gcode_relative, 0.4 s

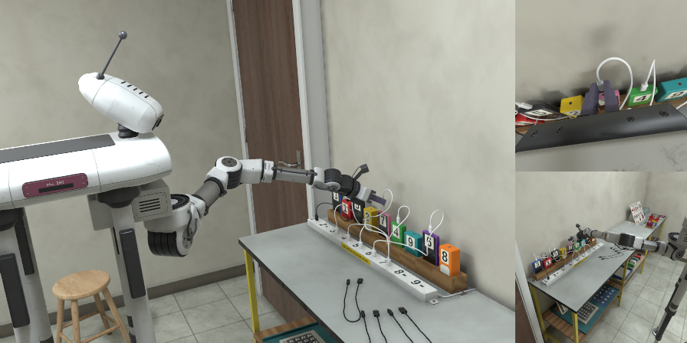R 1032 162 193, 86 0 -51, 0 -100 0, 11. Base. Camera 29 -1390 822, 32 91 -26, 93 -35 -10

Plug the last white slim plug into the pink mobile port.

G91 G1 X1.9 Y0.1 Z-7.5 A0.1 B0.1 C0.2 S0.0
